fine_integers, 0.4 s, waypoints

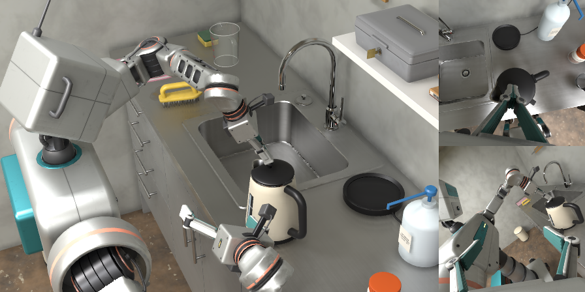R 309 -266 384, 2 97 -24, 90 -12 -43, 144. L 573 47 244, 43 -6 -90, -35 -93 -11, 0. Camera -64 -1321 1354, 28 77 -58, 92 -38 -5
30912,-26561,38400,-16078,-9829,-7931,14386,57301,4663,24378,-29741,5883,-6962,0

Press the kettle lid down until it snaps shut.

31073,-26516,38379,-16084,-9821,-7918,14393,57495,4382,25443,-29290,5518,-7286,0
